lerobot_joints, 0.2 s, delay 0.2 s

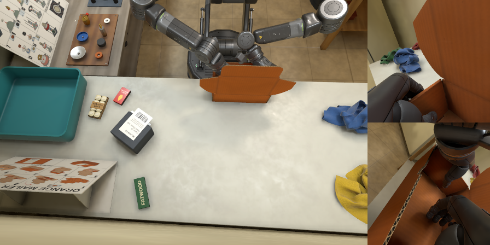R joints 99 33 -100 93 95 -39 -33, 561 -35 779, 25 0 -97, 10 99 2, 65, tips 15 7 124, 21 86 125, 4 87 125, -12 88 122, -27 87 110. L joints 96 17 -104 100 35 -114 152, 577 114 796, 50 10 -86, -37 -87 -32, 3, tips 15 -40 122, 18 -62 125, 4 -55 124, -12 -54 122, -27 -56 110. Torso joints 169. Base. Camera 1103 -159 1709, -37 -6 -93, -6 100 -4
{"right_j1.pos": 99.4, "right_j2.pos": 33.1, "right_j3.pos": -100.4, "right_j4.pos": 92.7, "right_j5.pos": 95.3, "right_j6.pos": -38.9, "right_j7.pos": -33.0, "right_grip.pos": 67, "right_thumb_x.pos": 15.2, "right_thumb_y.pos": 7.0, "right_thumb_z.pos": 124.3, "right_index_x.pos": 20.9, "right_index_y.pos": 86.4, "right_index_z.pos": 124.9, "right_middle_x.pos": 3.8, "right_middle_y.pos": 87.0, "right_middle_z.pos": 125.4, "right_ring_x.pos": -12.3, "right_ring_y.pos": 87.5, "right_ring_z.pos": 121.7, "right_little_x.pos": -27.0, "right_little_y.pos": 86.6, "right_little_z.pos": 109.9, "left_j1.pos": 95.6, "left_j2.pos": 16.9, "left_j3.pos": -104.4, "left_j4.pos": 100.0, "left_j5.pos": 34.7, "left_j6.pos": -113.7, "left_j7.pos": 152.2, "left_grip.pos": 4, "left_thumb_x.pos": 15.5, "left_thumb_y.pos": -39.8, "left_thumb_z.pos": 122.3, "left_index_x.pos": 18.1, "left_index_y.pos": -61.6, "left_index_z.pos": 125.1, "left_middle_x.pos": 3.8, "left_middle_y.pos": -54.9, "left_middle_z.pos": 124.4, "left_ring_x.pos": -12.0, "left_ring_y.pos": -53.7, "left_ring_z.pos": 121.6, "left_little_x.pos": -27.4, "left_little_y.pos": -56.3, "left_little_z.pos": 109.5, "t1.pos": 168.9, "forward.pos": 0.0, "left.pos": 0.0, "turn_left.pos": 0.0}

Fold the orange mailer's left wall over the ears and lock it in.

{"right_j1.pos": 99.3, "right_j2.pos": 33.0, "right_j3.pos": -100.5, "right_j4.pos": 92.6, "right_j5.pos": 95.2, "right_j6.pos": -38.9, "right_j7.pos": -33.0, "right_grip.pos": 67, "right_thumb_x.pos": 15.1, "right_thumb_y.pos": 7.9, "right_thumb_z.pos": 124.4, "right_index_x.pos": 21.1, "right_index_y.pos": 86.8, "right_index_z.pos": 125.0, "right_middle_x.pos": 3.8, "right_middle_y.pos": 87.2, "right_middle_z.pos": 125.4, "right_ring_x.pos": -12.3, "right_ring_y.pos": 87.7, "right_ring_z.pos": 121.7, "right_little_x.pos": -27.8, "right_little_y.pos": 89.7, "right_little_z.pos": 108.8, "left_j1.pos": 95.3, "left_j2.pos": 16.7, "left_j3.pos": -104.5, "left_j4.pos": 99.7, "left_j5.pos": 34.4, "left_j6.pos": -113.5, "left_j7.pos": 152.3, "left_grip.pos": 0, "left_thumb_x.pos": 12.3, "left_thumb_y.pos": -50.0, "left_thumb_z.pos": 118.8, "left_index_x.pos": 20.8, "left_index_y.pos": -50.7, "left_index_z.pos": 121.6, "left_middle_x.pos": 4.0, "left_middle_y.pos": -49.9, "left_middle_z.pos": 122.2, "left_ring_x.pos": -12.0, "left_ring_y.pos": -53.3, "left_ring_z.pos": 121.6, "left_little_x.pos": -27.4, "left_little_y.pos": -56.0, "left_little_z.pos": 109.5, "t1.pos": 168.8, "forward.pos": 0.0, "left.pos": 0.0, "turn_left.pos": 0.0}
